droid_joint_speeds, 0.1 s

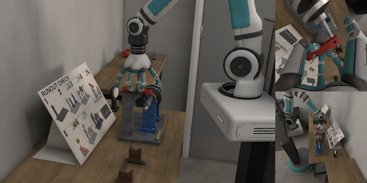R joints 31 8 128 -1 45 -104, 394 -206 217, -2 -1 -100, 27 96 -1, 19, tips 0 -18 143, 89 -29 145, 11 14 143, -10 14 143, -90 -29 145. Torso joints 699. Base. Camera 515 1033 657, -9 -94 -34, -100 9 3

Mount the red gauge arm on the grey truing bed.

[0.00, 0.04, 0.01, 0.00, -0.05, 0.01, 0.97, 0.000, 0.000, 0.000, 0.000, 0.000, 0.000, 0.000, 0.000, 0.000, 0.000, 0.000, 0.000, 0.000, 0.000, 0.000, 0.000, 0.000, 0.000, 0.00]
